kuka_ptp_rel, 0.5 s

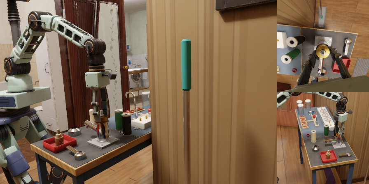R joints 20 50 4 68 -3 61 168, 626 -191 125, 1 0 -100, -6 -100 0, 50. Torso joints 365. Camera 1028 -974 365, -28 94 -17, 96 28 -5

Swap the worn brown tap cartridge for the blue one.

PTP_REL {A1 0.05, A2 -0.11, A3 0.12, A4 0.19, A5 -0.21, A6 -0.08, A7 -0.70}
GRIP(61.5)
